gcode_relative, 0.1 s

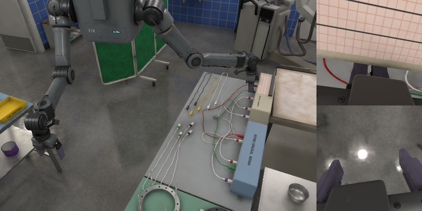R 585 -151 101, 0 0 -100, 0 -100 0, 94. L -138 815 52, 5 18 -98, 97 -24 1, 11. Base. Camera 1197 503 996, -75 -17 -65, -19 98 -3

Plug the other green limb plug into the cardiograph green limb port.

T2 G91 G1 X0.9 Y2.4 Z0.5 A0.2 B-0.2 C0.0 S0.3
